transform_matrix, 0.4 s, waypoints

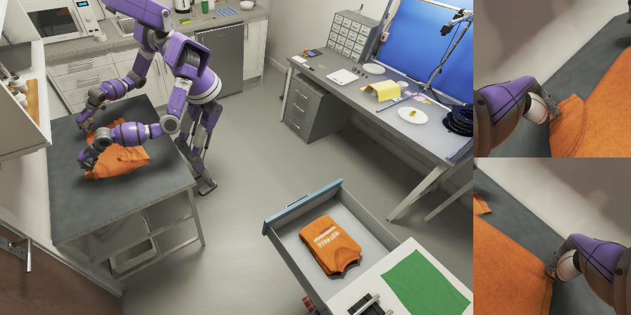R 576 -139 42, 12 0 -99, 99 2 12, 0, tips 13 47 122, 23 50 126, 3 51 126, -13 50 122. L 637 159 56, 11 -5 -99, -90 41 -12, 0, tips 13 -48 120, 24 -48 125, 3 -49 125, -13 -51 122. Base. Camera 536 1196 973, -41 -52 -75, -79 61 0
right matrix: -0.016 0.993 0.121 0.576 1.000 0.015 0.004 -0.139 0.002 0.121 -0.993 0.042; gripper: 0.000; thumb: 0.013 0.047 0.122; index: 0.023 0.050 0.126; middle: 0.003 0.051 0.126; ring: -0.013 0.050 0.122
left matrix: -0.412 -0.905 0.110 0.637 -0.911 0.409 -0.049 0.159 0.000 -0.120 -0.993 0.056; gripper: 0.000; thumb: 0.013 -0.048 0.120; index: 0.024 -0.048 0.125; middle: 0.003 -0.049 0.125; ring: -0.013 -0.051 0.122
base: 0.000 0.000 0.000

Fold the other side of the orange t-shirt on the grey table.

right matrix: -0.016 0.995 0.095 0.583 1.000 0.015 0.004 -0.138 0.003 0.095 -0.995 0.041; gripper: 0.041; thumb: 0.014 0.019 0.123; index: 0.023 0.075 0.127; middle: 0.002 0.075 0.127; ring: -0.013 0.074 0.122
left matrix: -0.431 -0.898 0.086 0.646 -0.902 0.429 -0.040 0.153 -0.001 -0.095 -0.995 0.053; gripper: 0.053; thumb: 0.013 -0.013 0.124; index: 0.024 -0.082 0.127; middle: 0.002 -0.080 0.127; ring: -0.013 -0.078 0.122
